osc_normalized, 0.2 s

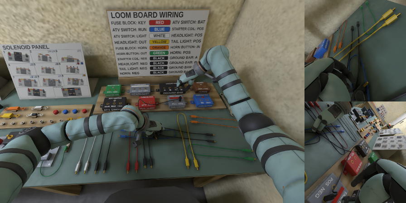R 569 -183 128, 11 0 -99, 0 100 0, 13, tips 13 22 104, 13 57 105, 5 37 62. L 385 -33 14, 0 0 -100, -33 95 0, 10, tips 15 -23 91, 14 -56 92, 5 -36 62. Base. Head -3 43. Camera 123 -5 544, 67 -4 -74, -5 -100 0

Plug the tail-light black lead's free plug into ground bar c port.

[0.000, 0.000, 0.000, 0.000, 0.000, 0.000, 0.69, 0.000, 0.000, 0.000, 0.000, 0.000, 0.000, 0.000, 0.000, 0.000, -0.007, -0.002, -0.064, 0.000, 0.000, 0.000, 0.74, 0.000, 0.000, 0.000, 0.000, 0.000, 0.000, 0.000, 0.000, 0.000, 0.000, 0.000, 0.000, 0.000, 0.000]
